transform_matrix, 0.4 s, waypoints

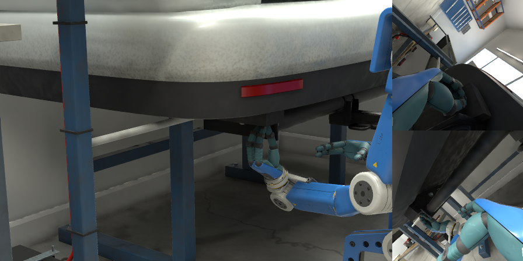R 346 46 98, 12 99 0, 99 -12 0, 96, tips 15 -12 123, 21 106 124, 4 106 125. L 450 245 185, 0 2 100, -19 -98 1, 7, tips 16 -35 124, 23 -56 124, 6 -58 125. Base. Camera -427 1580 547, 62 -75 -22, -78 -63 -2
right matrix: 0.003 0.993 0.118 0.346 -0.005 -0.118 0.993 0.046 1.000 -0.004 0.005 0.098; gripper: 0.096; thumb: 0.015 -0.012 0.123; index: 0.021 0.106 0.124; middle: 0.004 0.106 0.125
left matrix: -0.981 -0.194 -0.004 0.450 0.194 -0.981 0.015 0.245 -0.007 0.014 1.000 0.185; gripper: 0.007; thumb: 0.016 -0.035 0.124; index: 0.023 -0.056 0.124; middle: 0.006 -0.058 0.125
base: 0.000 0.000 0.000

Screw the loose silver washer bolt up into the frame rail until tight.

right matrix: 0.004 0.993 0.118 0.346 -0.005 -0.118 0.993 0.046 1.000 -0.004 0.005 0.097; index: 0.021 0.106 0.125
left matrix: -0.979 -0.203 -0.004 0.452 0.203 -0.979 0.012 0.246 -0.006 0.011 1.000 0.185; gripper: 0.000; thumb: 0.014 -0.051 0.118; index: 0.023 -0.052 0.123; middle: 0.006 -0.050 0.121
